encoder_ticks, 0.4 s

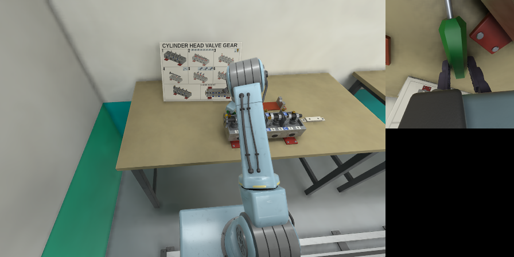R joints -2 55 -23 81 18 55 85, 670 -101 24, 7 7 -99, -72 69 0, 30. Torso joints 490. Base. Camera 17 178 674, 64 -5 -76, -8 -100 0
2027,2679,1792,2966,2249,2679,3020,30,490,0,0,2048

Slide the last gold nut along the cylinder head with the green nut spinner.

2039,2691,1800,2932,2230,2702,2991,20,490,0,0,2048
